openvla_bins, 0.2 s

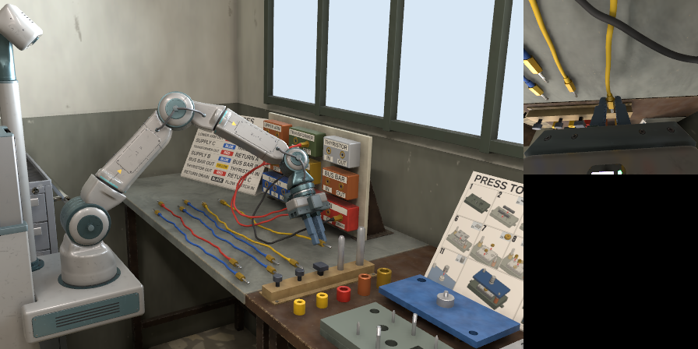R 155 175 1517, 29 93 -21, 83 -14 55, 15. Base. Camera 611, 0 -97 -25

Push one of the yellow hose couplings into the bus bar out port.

126 110 129 128 99 120 0 128 128 128
